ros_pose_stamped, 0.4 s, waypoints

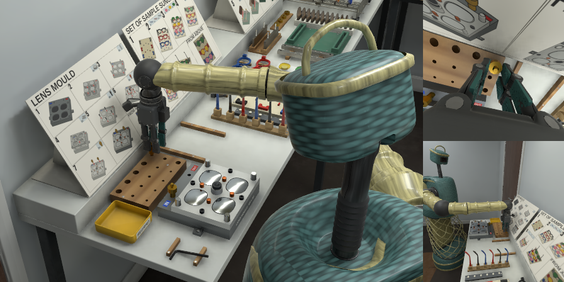R 924 -28 81, 0 0 -100, 62 -78 0, 25. Base. Camera -404 477 1115, 72 -37 -59, -47 -88 -1
pose: {position: {x: 0.9244, y: -0.0278, z: 0.0808}, orientation: {x: -0.944, y: -0.329, z: 0.000, w: 0.001}}
gripper: {position: 0.0248}
base: {forward: 0.0000, left: 0.0000, turn_left: 0.000}

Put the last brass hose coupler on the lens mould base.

pose: {position: {x: 0.8865, y: -0.0455, z: 0.1153}, orientation: {x: -0.858, y: -0.514, z: 0.000, w: 0.002}}
gripper: {position: 0.0001}
